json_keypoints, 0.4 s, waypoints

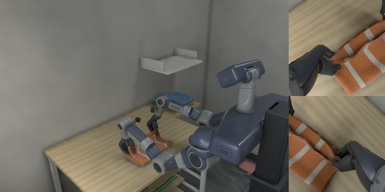R 642 -97 850, -44 12 -89, 87 28 -40, 0, tips 15 37 125, 22 51 126, 2 49 125, -12 47 121, -27 49 109. L 614 126 847, -41 -20 -89, -91 9 40, 0, tips 15 -40 124, 20 -56 126, 4 -54 125, -13 -49 122, -28 -50 109. Base. Camera -323 919 1735, 66 -64 -39, -70 -71 -3
{"right": {"points": [694.9, -110.9, 956.8, 633.1, -99.8, 854.1, 650.6, -94.3, 846.1], "thumb": [14.6, 37.2, 124.8], "index": [21.8, 51.2, 125.9], "middle": [1.8, 49.2, 124.7], "ring": [-12.5, 47.1, 121.2], "little": [-27.2, 48.7, 109.4]}, "left": {"points": [663.1, 150.4, 953.9, 604.6, 126.9, 851.3, 622.9, 125.1, 843.3], "thumb": [15.0, -40.4, 123.8], "index": [20.5, -55.8, 125.9], "middle": [3.9, -54.0, 125.3], "ring": [-12.9, -48.5, 121.9], "little": [-27.6, -49.7, 108.9]}, "base": [0.0, 0.0, 0.000]}

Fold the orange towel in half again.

{"right": {"points": [706.9, -102.9, 941.8, 644.6, -94.4, 839.1, 661.9, -88.4, 831.0], "thumb": [20.8, 79.9, 100.4], "index": [18.1, 26.6, 113.7], "middle": [4.6, 38.8, 119.2], "little": [-27.1, 48.7, 109.4]}, "left": {"points": [670.1, 156.7, 940.1, 611.9, 131.2, 837.9, 630.1, 130.0, 829.7], "thumb": [20.0, -76.4, 103.8], "index": [19.5, -32.0, 114.6], "middle": [4.7, -42.4, 119.3], "ring": [-12.8, -48.3, 121.9], "little": [-27.5, -49.6, 108.9]}, "base": [0.0, -0.2, 0.000]}
